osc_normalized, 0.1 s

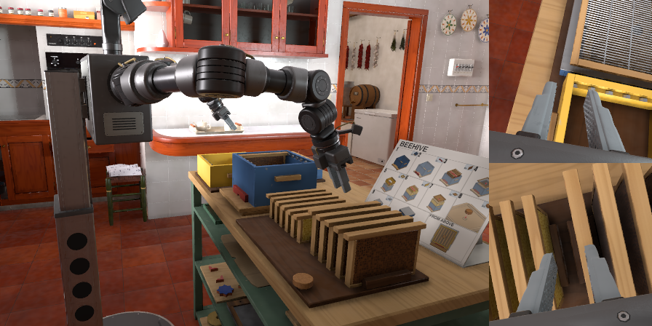R 529 -628 195, 42 -5 -91, -13 -99 0, 31. L 629 267 236, 61 -8 -79, -13 -99 0, 30. Base. Camera -128 -1323 470, 45 86 -23, 89 -46 1

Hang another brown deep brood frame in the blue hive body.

[-0.004, -0.014, -0.042, 0.000, 0.000, 0.000, 0.44, 0.000, 0.000, 0.000, 0.000, 0.000, 0.000, 0.45, 0.000, 0.000, 0.000]
